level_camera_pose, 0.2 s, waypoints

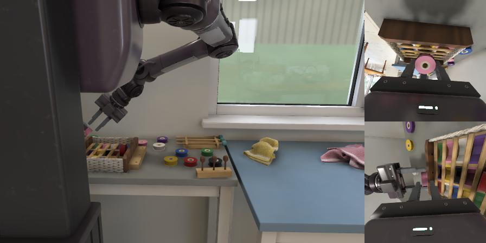R -326 273 919, -70 71 1, 71 70 -1, 24. L -367 304 920, 71 70 -1, 1 0 100, 50. Camera 411, 0 27 96, 100 -1 0
R418568480430571501571570499024 L408576480571570499501500600050

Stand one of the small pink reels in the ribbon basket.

R415572479430571501571570498038 L408576480571570499501500600041
